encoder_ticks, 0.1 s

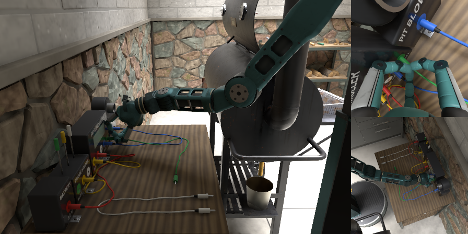R joints 34 27 56 69 -26 104, 635 -279 920, 56 -11 -82, -82 9 -57, 0, tips 0 -3 134, 9 5 139, -9 5 139. Torso joints 788. Base. Camera 493 626 1354, -8 -93 -37, -100 9 -2
2432,2359,2683,2829,1751,3231,0,0,-3,134,9,5,139,-9,5,139,788,0,0,2048

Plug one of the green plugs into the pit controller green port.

2432,2360,2682,2830,1752,3231,12,0,4,126,-11,-6,118,10,-6,118,788,0,0,2048
